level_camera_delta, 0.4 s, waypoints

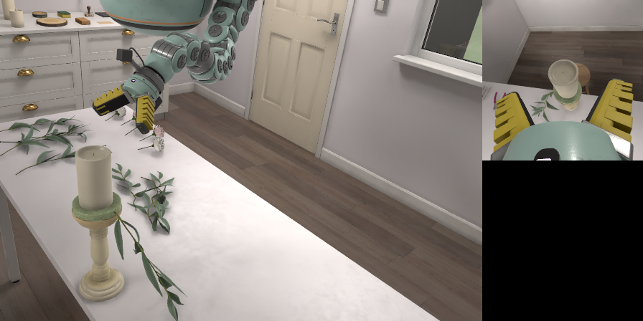R -213 368 813, -44 59 -67, -83 0 55, 87. Camera 773, 5 47 88, 99 -11 0

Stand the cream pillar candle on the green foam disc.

R506493508501500500501
